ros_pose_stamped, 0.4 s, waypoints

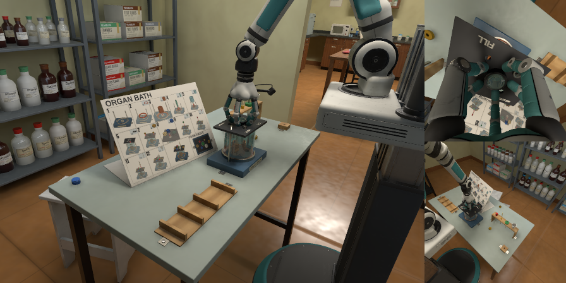R 436 53 176, 0 0 -100, 57 82 0, 51, tips 0 -34 146, 32 -10 146, 20 27 146, -19 27 146, -31 -10 146. Base. Camera 119 1001 552, 37 -82 -43, -90 -43 5
pose: {position: {x: 0.4356, y: 0.0528, z: 0.1755}, orientation: {x: -0.301, y: -0.954, z: 0.000, w: 0.001}}
gripper: {position: 0.0507}
thumb: {thumb_x: 0.0000, thumb_y: -0.0337, thumb_z: 0.1464}
index: {index_x: 0.0322, index_y: -0.0104, index_z: 0.1462}
middle: {middle_x: 0.0197, middle_y: 0.0271, middle_z: 0.1463}
ring: {ring_x: -0.0193, ring_y: 0.0267, ring_z: 0.1462}
little: {little_x: -0.0313, little_y: -0.0101, little_z: 0.1462}
base: {forward: 0.0000, left: 0.0000, turn_left: 0.000}

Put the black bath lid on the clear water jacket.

pose: {position: {x: 0.4356, y: 0.0526, z: 0.1751}, orientation: {x: -0.301, y: -0.954, z: 0.000, w: 0.001}}
gripper: {position: 0.0565}
thumb: {thumb_x: 0.0000, thumb_y: -0.0379, thumb_z: 0.1471}
index: {index_x: 0.0359, index_y: -0.0121, index_z: 0.1470}
middle: {middle_x: 0.0228, middle_y: 0.0304, middle_z: 0.1470}
ring: {ring_x: -0.0221, ring_y: 0.0311, ring_z: 0.1469}
little: {little_x: -0.0360, little_y: -0.0120, little_z: 0.1469}
base: {forward: -0.0002, left: 0.0000, turn_left: 0.000}
